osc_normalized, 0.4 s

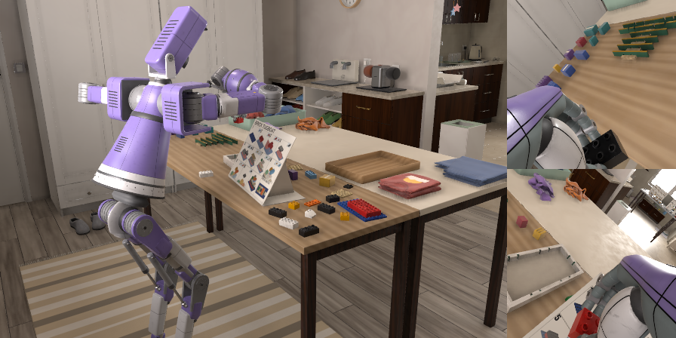R 470 -2 1091, 1 0 -100, 100 3 1, 26, tips 15 26 124, 24 67 125, 6 67 125, -10 44 55. L 398 524 965, 0 0 -100, -70 -71 0, 26, tips 15 -27 124, 24 -68 125, 6 -68 125, -10 -43 56. Base. Camera -979 -1484 1498, 69 66 -30, 69 -73 -3

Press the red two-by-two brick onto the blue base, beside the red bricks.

[-0.016, -0.578, 0.265, 0.006, -0.011, -0.090, 0.77, 0.000, 0.000, 0.000, 0.000, 0.000, 0.000, 0.000, 0.000, 0.000, 0.000, 0.000, 0.000, 0.000, 0.000, 0.000, 0.000, 0.000, 0.000, 0.78, 0.000, 0.000, 0.000, 0.000, 0.000, 0.000, 0.000, 0.000, 0.000, 0.000, 0.000, 0.000, 0.000, 0.000, 0.000]
